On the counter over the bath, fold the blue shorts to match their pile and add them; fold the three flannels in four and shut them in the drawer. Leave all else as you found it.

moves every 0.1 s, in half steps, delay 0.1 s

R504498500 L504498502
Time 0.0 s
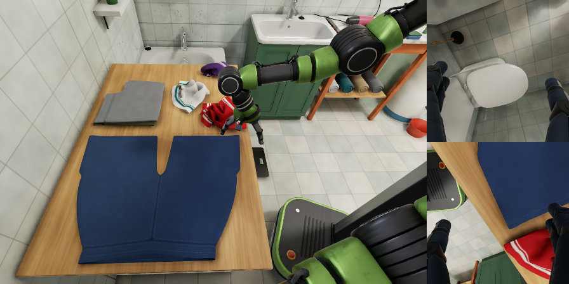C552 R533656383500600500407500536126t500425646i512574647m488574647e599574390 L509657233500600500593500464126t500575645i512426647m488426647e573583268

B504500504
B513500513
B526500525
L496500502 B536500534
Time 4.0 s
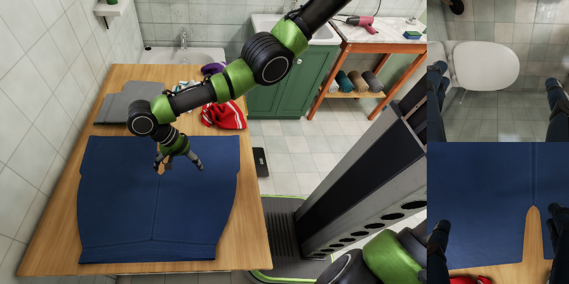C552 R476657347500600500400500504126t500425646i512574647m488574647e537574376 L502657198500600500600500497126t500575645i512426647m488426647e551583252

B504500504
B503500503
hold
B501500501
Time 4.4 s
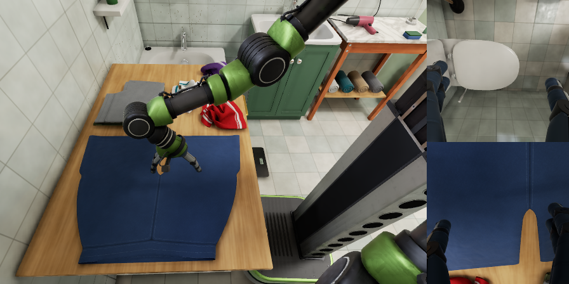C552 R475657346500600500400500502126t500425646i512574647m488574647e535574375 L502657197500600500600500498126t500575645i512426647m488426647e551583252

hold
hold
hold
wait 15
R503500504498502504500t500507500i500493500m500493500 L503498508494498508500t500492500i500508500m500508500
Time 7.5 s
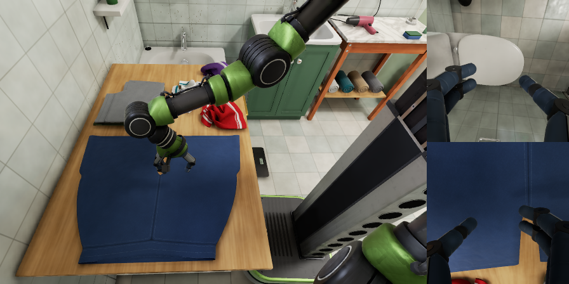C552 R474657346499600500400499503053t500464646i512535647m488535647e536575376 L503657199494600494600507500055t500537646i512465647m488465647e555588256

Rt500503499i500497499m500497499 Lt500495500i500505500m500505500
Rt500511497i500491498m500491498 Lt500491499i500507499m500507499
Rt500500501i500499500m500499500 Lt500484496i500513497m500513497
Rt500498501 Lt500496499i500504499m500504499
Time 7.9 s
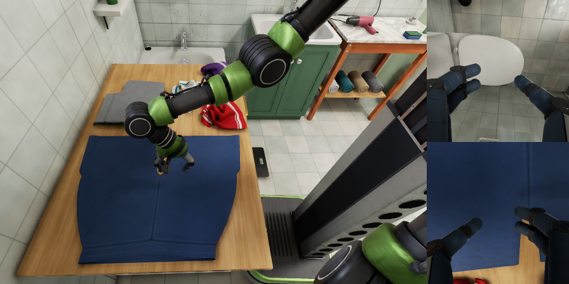C552 R474657346499600500400499503039t500472644i512529645m488529645e536575376 L503656199494600494600506500043t500530645i512470646m488470646e556588256

Ri500502501m500502501 L503496504499500502500t500505501i500497501m500497501
R504498502500502500500 L505496509494496508500i500494502m500494502
R504500502499506502500 L505498513489494514500
R504500502499508502500 L505498518484490519500
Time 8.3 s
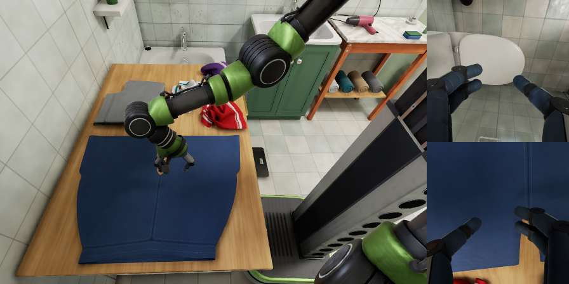C552 R474657346499600500400499504044t500469645i512530646m488530646e536575376 L503656199491599492600509501043t500530645i512470647m488470647e557588257

R505502504499510502500 L504498520482490523500
R503502504500510500500 L502498523482488523500
R503504504500514500500 L503498526484486524500
R504504502500518500500 L502500532490480522500
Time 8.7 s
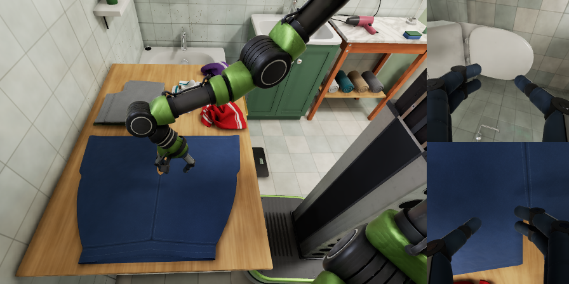C552 R475658346498600500400498510044t500469645i512530646m488530646e536576376 L503656202480596482597522506045t500531645i512470647m488470647e564594264

R503506504499524502500 L503500539495476520500
R505506504499526502500 L501500545499474520500
R504508506499528502500 L502500547501472521500
R505508509499530502500 L501500549503470521500
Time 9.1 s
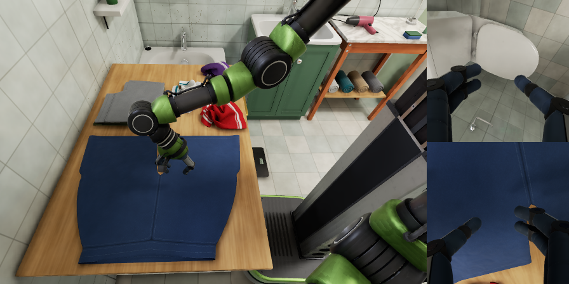C552 R475659346498600500403498523044t500469645i512530646m488530646e537578377 L503656208471592475592534519045t500531645i512470647m488470647e571598270

R505508509499532502500 L502500552506470520500
R506508510497532501500 L501500554508468520500
R505506509497534501500 L501500554513468519500
R506506510497534501500 L499500553516466517500
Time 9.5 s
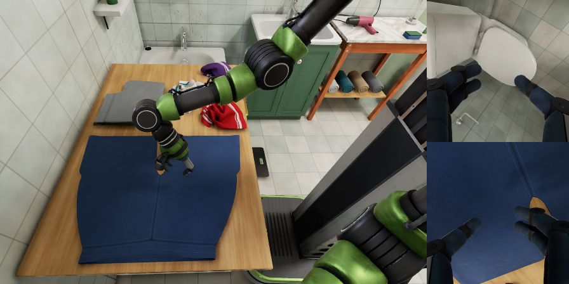C552 R475660347497600500409497541044t500469645i512530646m488530646e540580380 L502657217465590472583543536045t500531645i512470647m488470647e577600276

R506506512499536502500 L499500553518466513500
R506506514499536502500 L498500555521466512500
R509506518500538500500 L500500555521466512500
R515504520498538499500 L500500555521466512500
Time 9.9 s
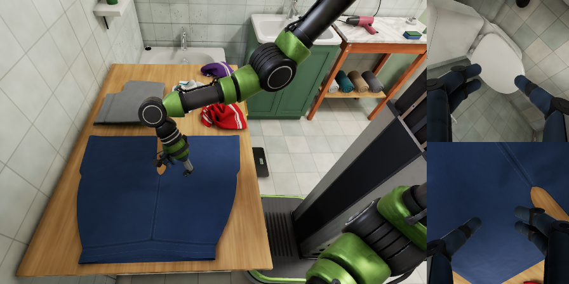C552 R476662349496600500419497559044t500469645i512530646m488530646e544584383 L502657226464590474569544557045t500531645i512470647m488470647e581601279

R520504527497540501500 L500500555522464510500
R525504532497540501500 L499502553523464507500
R527504535497540501500 L499502553525464503500
R531504537498538499500 L500502551525464499500
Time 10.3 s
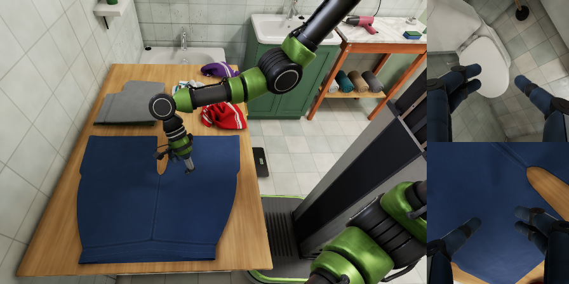C552 R479663353496600500436498577044t500469645i512530646m488530646e551589387 L502657235464591478553539575045t500531645i512470647m488470647e585602281

R533504538498538499500 L498502550526464497500
R535502539500538500500 L499502548525464494500
R535502539499540502500 L499502548526464492500
R535502537497538501500 L498502546523464489500
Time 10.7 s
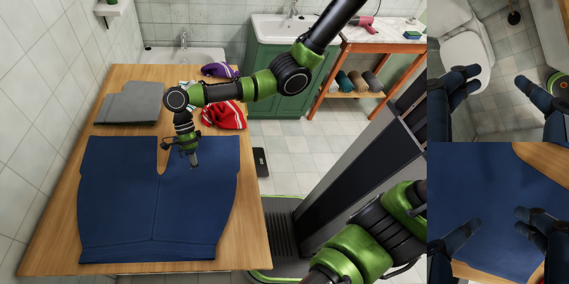C552 R484663359497600500455499589044t500469645i512530646m488530646e561595391 L501658243470594485535526590045t500531645i512470647m488470647e585602282

R536502535497538501500 L496502545523464484500
R535502534498536499500 L497502543520464481500
R536502535498536499500 L497502543520464481500
R538502536498536499500 L498502541517464479500
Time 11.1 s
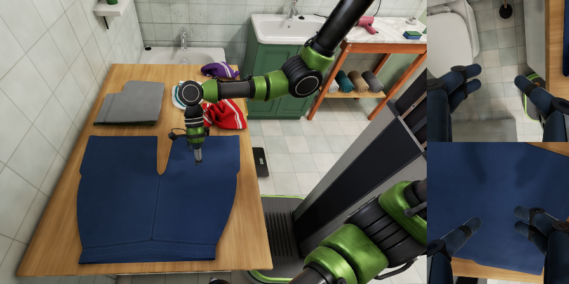C552 R490664365496600499476500597044t500469645i512530646m488530646e572599395 L501659251482598492517511598045t500531645i512470647m488470647e583602281

R541502535501536498500 L498504541516464481500
R544500537501538498500 L497504543513462482500
R548500539499540497500 L499504544510460485500
R549500541499542497500 L500504547508458488500
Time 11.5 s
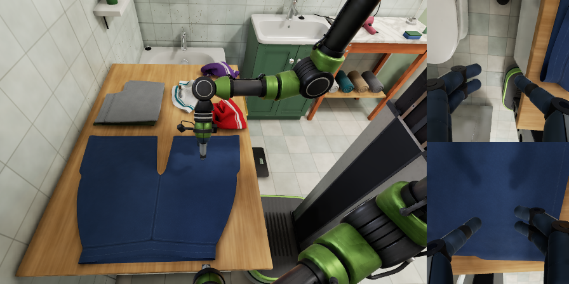C552 R497664371497600500498500600044t500469645i512530646m488530646e582601397 L500660258495600498495502600045t500531645i512470647m488470647e581601281

R552500540499542497500 L500506547503458493500
R552502540501542498500 L500506547502458496500
R550502539501542498500 L499504544500458500500
R546502538500542500500 L502506543502458501500
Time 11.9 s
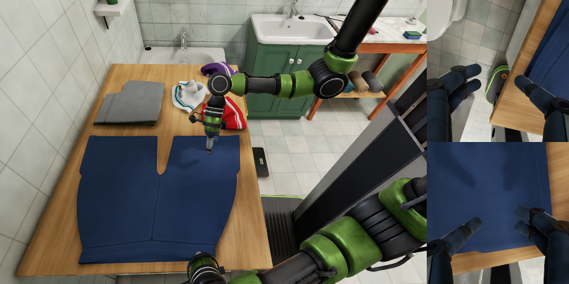C552 R505664378499600500523501597044t500469645i512530646m488530646e595603398 L500661266500600500471500596045t500531645i512470647m488470647e584602283

R545502535500542500500 L500506542502458501500
R543502532500540500500 L501506540502460501500
R540502528500540500500 L501506540499460502500
R536504526500538500500 L500508538499462502500
